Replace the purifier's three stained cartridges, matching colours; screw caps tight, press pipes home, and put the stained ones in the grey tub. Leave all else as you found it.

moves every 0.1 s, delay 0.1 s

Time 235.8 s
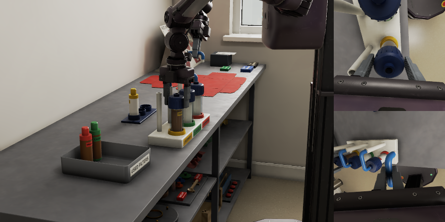C515 R528582744485591462533541585011e584505828 L508609664500600500573500431065e538500608

L502499500500511500500
hold
L501500499500500500484
hold
hold
hold
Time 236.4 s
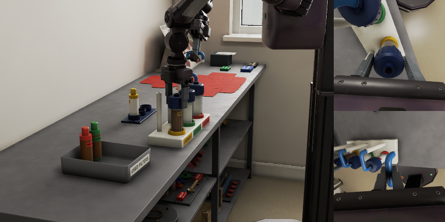C515 R528582744485591462533541585011e584505828 L508609664500600500565500424056e538500608

hold
hold
L501499499500496500492
L501499499500476500500
L501499499500456500500
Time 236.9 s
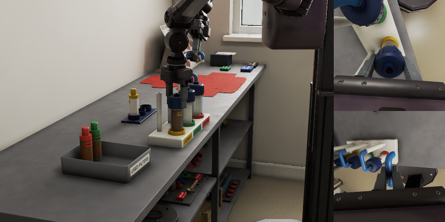C515 R528582744485591462533541585011e584505828 L508609664500600500576500435056e538501607

L501499499500447500500
L501499499500445500500
L501499499500445500500e500509497
L501499499500445500500
L501499499500445500500
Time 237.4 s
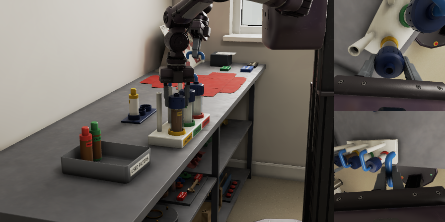C515 R528582744485591462533541585011e584505828 L508609664500600500595500532056e538507605

L501499499500445500500
L501499499500445500500e500508497
L501499499501445500500
L501499499501445500500
L501499499500446500500e500506498
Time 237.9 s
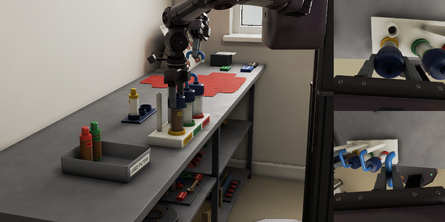C515 R528582745485591462533541585011e584505828 L508609664500600500519500598056e539512603

L501499499500446500500e499499501
L501499499500445500500e499498501
L501499499501445500500
L501499499501445500500e500500500
L501499499501445500500e499495503
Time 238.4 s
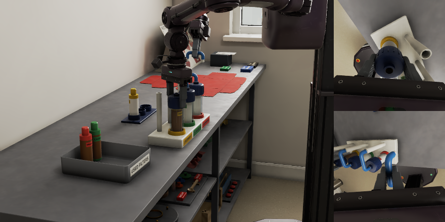C515 R528582745485591462533541585011e584505828 L508609664500600500425500566056e538513603

L501499499500445500500
L501499499500445501500e500499500
L501499499500445501500e499497502
L501499499500445500500
L501499499500445500500e499500501
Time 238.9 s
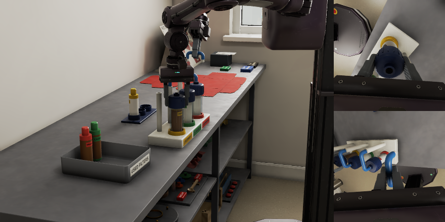C515 R528582744485591462533541585011e584505828 L508608664500600500405500468056e539513602

L501499499500445500500e499495502
L501499499500446500500
L501499499500445500500
L501499499500449500510e500507498
L501499499500469500500
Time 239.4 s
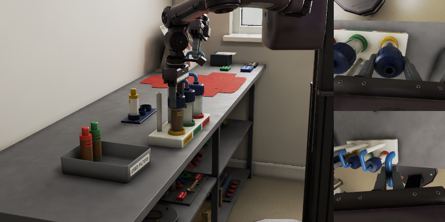C515 R528582744485591462533541585011e584505828 L508608664500600500478500402056e539514602

L501499499500489500500
hold
hold
hold
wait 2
L502500500500523500500
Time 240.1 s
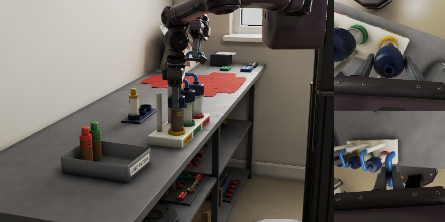C515 R528582744485591462533541585011e584505828 L508608664500600500488500401066e539514602

L502500499500546500500
L501499499500554501500e499490503
L501499500500555501500
L501499500500555500500
L501499500500555500500e498491505
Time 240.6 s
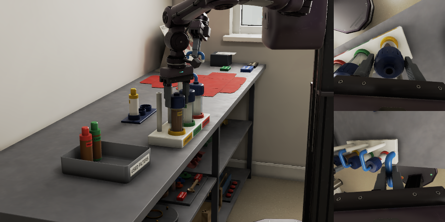C515 R528582744485591462533541585011e584505828 L508608664500600500411500454066e539511603

L500499500500555500500
L501499499500555500500
L501499499500555500500e498491506
L502500499500555501500
L501500500500555501500e498489507
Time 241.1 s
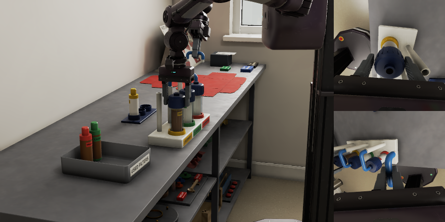C515 R528582744485591462533541585011e584505828 L508608664500600500416500555066e538505605

L501499500500554500500
L501499500500554500500
L501499500500555500500
L501499499500555500500e499499502
L501499499500555501500
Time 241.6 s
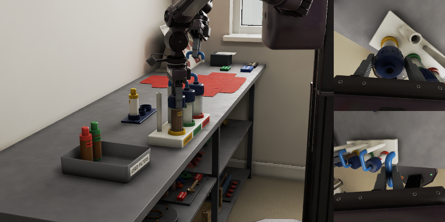C515 R528582744485591462533541585011e584505828 L508608664500600500505500600066e538501607

L501500499500554500500e499503500
L501499500500554500500
L501500499500555500500e499501501
L501499500500555500500
L501500500500555500500e499499502
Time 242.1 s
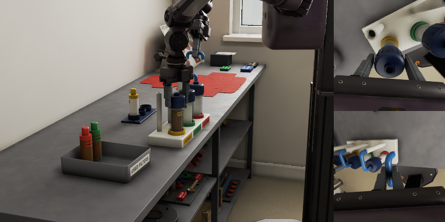C515 R528582744485591462533541585011e584505828 L508608664500600500589500546066e538501607

L501499500500555500500e499504500
L501500499500554500500
L501500499500555500500e499502500
L501499499500555500500
L501499499500551500500
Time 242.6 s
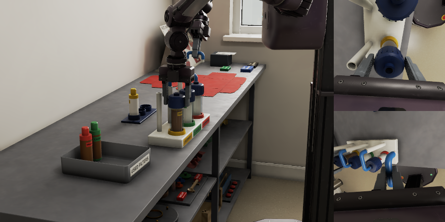C515 R528582744485591462533541585011e584505828 L508608664500600500584500446066e538501607

L501499500500532500500
hold
hold
L501499499500500500483
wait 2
L501500500
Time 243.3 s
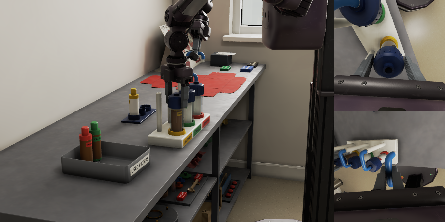C515 R528582744485591462533541585011e584505828 L508608664500600500565500424066e538499608

hold
hold
L501500499500496500500
L501500499500476500491
L501500499500456500500
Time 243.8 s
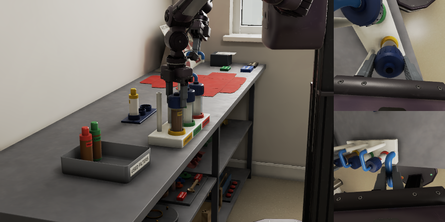C515 R528582744485591462533541585011e584505828 L508608664500600500571500429057e538500607

L501500499500447500500
L501500499500445500500
L501500499500445500500
L501500499500445500500e500508497
L501500499500445500500
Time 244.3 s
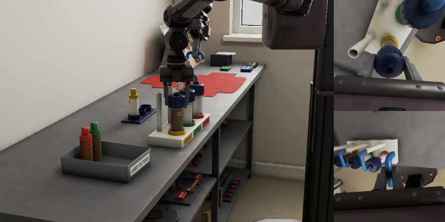C515 R528582744485591462533541585011e584505828 L508608664500600500598500522057e538506605

L501500499500445500500
L501500499501445500500
L501500499500445500500e500509497
L501500499500445500500
L501500499500445500500
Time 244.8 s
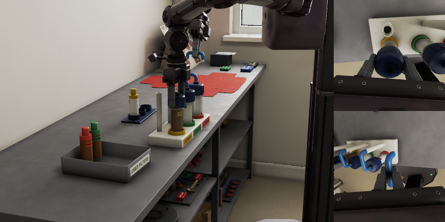C515 R528582744485591462533541585011e584505828 L508608664500600500530500596057e538512603

L501500499500445500500e499501501
L501500499500445500500e499495502
L501500499500445500500
L501500499500446500500e499501501
L501500499500446500500e499497501
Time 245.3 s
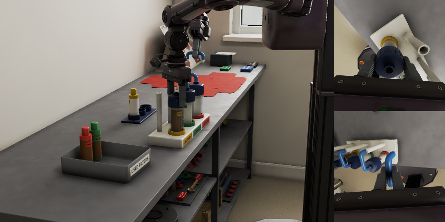C515 R528582745485591462533541585011e584505828 L508608664500600500432500573057e539512603

L501500499500445500500
L501500499500445500500e499500502
L501500499500445500500e499495502
L501500499500445500500
L501500499500445500500e499501501
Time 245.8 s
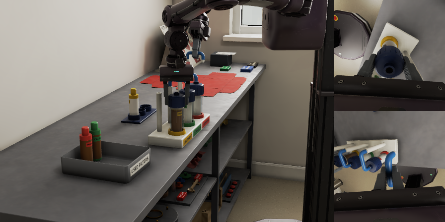C515 R528582745485591462533541585011e584505828 L508608664500600500402500478057e539512602

L501500499500445500500e499498501
L501500499500446500500
L501500499500445500500e500505499
L502500499500449500510
L502500499500468500508
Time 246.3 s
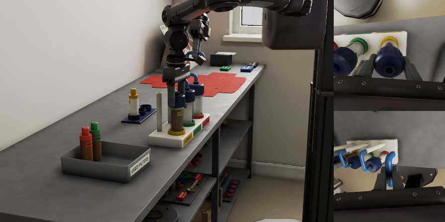C515 R528582744485591462533541585011e584505828 L508608664500600500470500405057e539513602

hold
hold
hold
hold
hold
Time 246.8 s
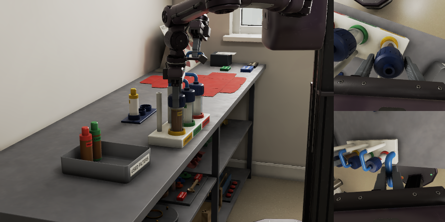C515 R528582744485591462533541585011e584505828 L508608664500600500488500401065e539514602

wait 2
L500499500500523500500
L501499499500546500500e498493504
L501499499500554501500
L501499500500555501500
L501500500500555500500e498492504
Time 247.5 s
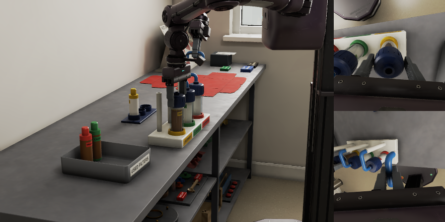C515 R528582744485591462533541585011e584505828 L508608664500600500430500429065e539511602

L501499499500555500500
L501499500500555500500e498490505
L501499500500555500500
L501499499500555500500
L501500499500555501500e499489505
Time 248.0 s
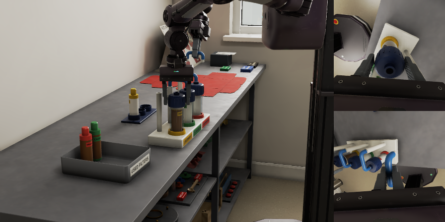C515 R528582744485591462533541585011e584505828 L508608664500600500403500526065e538506604

L501500500500554501500
L501499500500554500500
L501499500500555500500e498490508
L501499499500555500500e499494504
L501499499500555501500
